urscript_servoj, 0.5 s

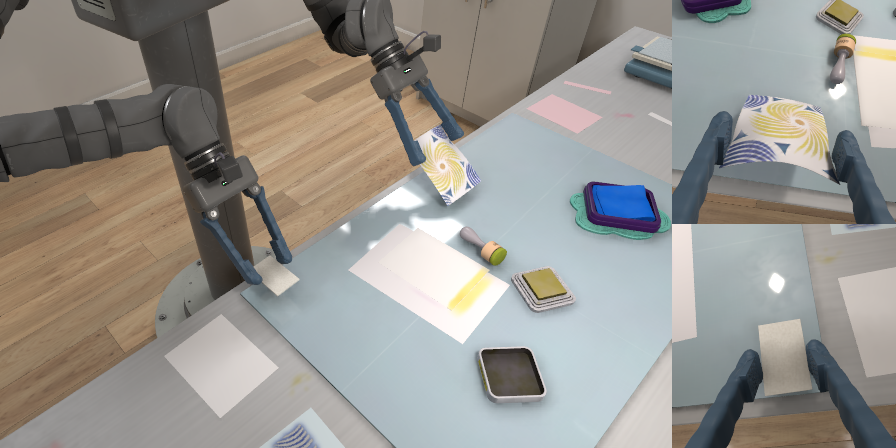R joints 48 62 -79 130 46 -90 -69, 491 -280 833, 62 -9 -78, -15 -99 0, 43. L joints 20 19 -36 119 37 -101 -116, 567 101 868, 70 -12 -71, -17 -99 0, 96. Camera 891 -632 1424, -43 57 -70, 80 60 -1
servoj([0.8345, 1.0881, -1.3782, 2.2756, 0.7945, -1.5760, -1.1965]) # right
rq_move(167) # right
servoj([0.3503, 0.3348, -0.6253, 2.0817, 0.6394, -1.7697, -2.0183]) # left
rq_move(58) # left

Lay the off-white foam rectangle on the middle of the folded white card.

servoj([0.8454, 1.0845, -1.3727, 2.2620, 0.8055, -1.5676, -1.2108]) # right
rq_move(174) # right
servoj([0.3689, 0.3287, -0.6257, 2.0766, 0.6313, -1.7643, -2.0225]) # left
rq_move(59) # left
